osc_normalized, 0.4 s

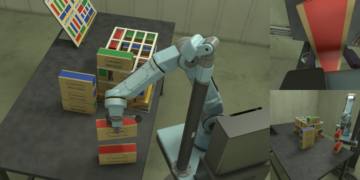R 108 437 948, 0 -1 -100, 99 -17 0, 57. Base. Camera -735 663 2072, 66 -24 -71, -31 -95 3

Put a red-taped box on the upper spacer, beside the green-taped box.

[0.346, -0.117, 0.426, 0.001, 0.007, 0.243, -0.31, 0.000, 0.000, 0.000]
